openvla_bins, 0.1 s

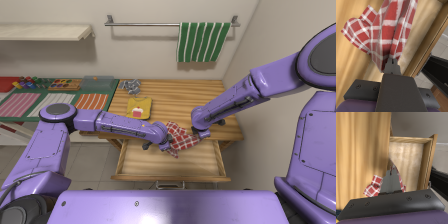R 183 122 634, 25 48 84, 24 81 -53, 3. L -2 190 665, 22 50 84, 24 80 -54, 2. Base. Head 0 54. Camera 1547, 0 -58 -81

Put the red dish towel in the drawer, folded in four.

128 139 131 126 132 135 14 127 131 130 129 133 134 6 128 128 128 128 128
